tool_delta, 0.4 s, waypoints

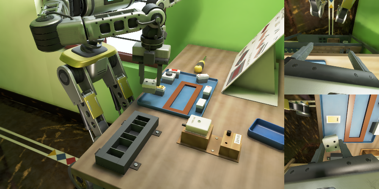R 35 381 726, 0 100 0, 98 0 -22, 44. L 57 413 1042, 0 100 0, 61 0 79, 110. Camera 470, 1 51 86, 100 -2 0

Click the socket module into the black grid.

R466494491500500446490 L500500500
